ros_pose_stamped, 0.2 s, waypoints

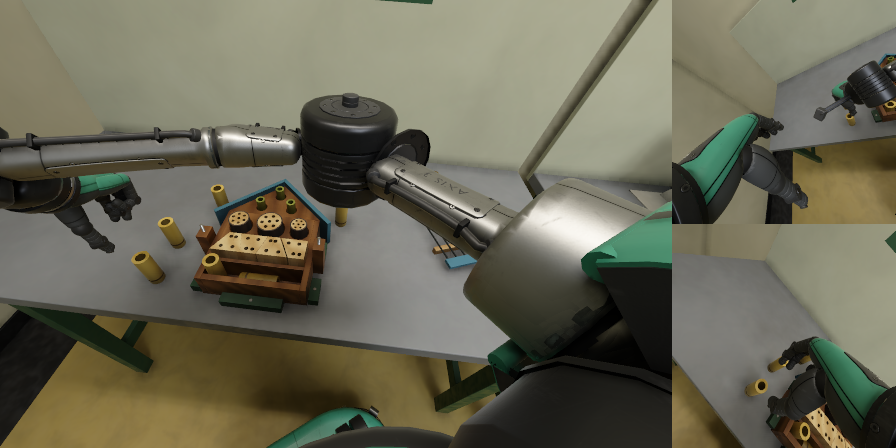R 528 134 161, 0 1 -100, 97 -25 -1, 51, tips 15 14 124, 24 80 125, 6 80 125, -10 40 66, -22 39 59. L 410 331 396, 0 0 -100, -99 16 0, 96, tips 15 12 123, 21 -106 124, 4 -106 125, -13 -107 122, -28 -104 102. Base. Head -28 43. Camera 114 -38 505, 58 -34 -74, -46 -88 4
right_pose: {position: {x: 0.5282, y: 0.1336, z: 0.1605}, orientation: {x: -0.789, y: -0.614, z: 0.000, w: 0.004}}
right_gripper: {position: 0.0515}
right_thumb: {thumb_x: 0.0151, thumb_y: 0.0137, thumb_z: 0.1243}
right_index: {index_x: 0.0239, index_y: 0.0801, index_z: 0.1253}
right_middle: {middle_x: 0.0060, middle_y: 0.0801, middle_z: 0.1251}
right_ring: {ring_x: -0.0097, ring_y: 0.0400, ring_z: 0.0657}
right_little: {little_x: -0.0215, little_y: 0.0389, little_z: 0.0593}
left_pose: {position: {x: 0.4096, y: 0.3308, z: 0.3964}, orientation: {x: -0.647, y: 0.762, z: -0.001, w: 0.000}}
left_gripper: {position: 0.0960}
left_thumb: {thumb_x: 0.0151, thumb_y: 0.0120, thumb_z: 0.1231}
left_index: {index_x: 0.0211, index_y: -0.1057, index_z: 0.1242}
left_middle: {middle_x: 0.0040, middle_y: -0.1062, middle_z: 0.1253}
left_ring: {ring_x: -0.0125, ring_y: -0.1069, ring_z: 0.1215}
left_little: {little_x: -0.0281, little_y: -0.1044, little_z: 0.1022}
base: {forward: 0.0000, left: 0.0000, turn_left: 0.000}
head: {pan: -0.486, tilt: 0.750}

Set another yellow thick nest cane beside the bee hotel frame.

right_pose: {position: {x: 0.5300, y: 0.1341, z: 0.1451}, orientation: {x: -0.789, y: -0.614, z: 0.000, w: 0.004}}
right_gripper: {position: 0.0456}
right_thumb: {thumb_x: 0.0151, thumb_y: 0.0172, thumb_z: 0.1243}
right_index: {index_x: 0.0239, index_y: 0.0781, index_z: 0.1253}
right_middle: {middle_x: 0.0060, middle_y: 0.0786, middle_z: 0.1251}
right_ring: {ring_x: -0.0098, ring_y: 0.0399, ring_z: 0.0657}
right_little: {little_x: -0.0213, little_y: 0.0390, little_z: 0.0586}
left_pose: {position: {x: 0.4095, y: 0.3305, z: 0.3962}, orientation: {x: -0.647, y: 0.762, z: -0.001, w: 0.001}}
base: {forward: 0.0001, left: -0.0004, turn_left: -0.001}
head: {pan: -0.478, tilt: 0.745}
